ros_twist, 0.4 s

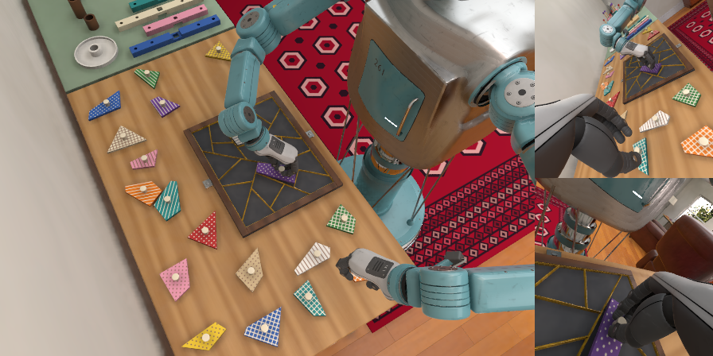R 419 -23 42, 0 -1 -100, -69 72 0, 7, tips 16 34 125, 21 56 125, 4 56 126. L 448 341 181, 1 0 -100, -42 91 0, 25, tips 15 -27 124, 21 -67 125, 4 -67 126. Base. Camera 707 443 986, -22 -43 -88, -88 48 -1

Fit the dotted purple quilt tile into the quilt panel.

right_twist: {linear: {x: -0.003, y: -0.002, z: -0.031}, angular: {x: 0.01, y: -0.01, z: -0.26}}
right_gripper: {position: 0.000}
right_thumb: {thumb_x: 0.000, thumb_y: 0.000, thumb_z: 0.000}
right_index: {index_x: 0.000, index_y: 0.000, index_z: 0.000}
right_middle: {middle_x: 0.000, middle_y: 0.000, middle_z: 0.000}
left_twist: {linear: {x: 0.000, y: 0.000, z: 0.000}, angular: {x: 0.00, y: 0.00, z: 0.00}}
left_gripper: {position: 0.025}
left_thumb: {thumb_x: 0.000, thumb_y: 0.000, thumb_z: 0.000}
left_index: {index_x: 0.000, index_y: 0.000, index_z: 0.000}
left_middle: {middle_x: 0.000, middle_y: 0.000, middle_z: 0.000}
cmd_vel: {linear: {x: 0.000, y: 0.000}, angular: {z: 0.000}}
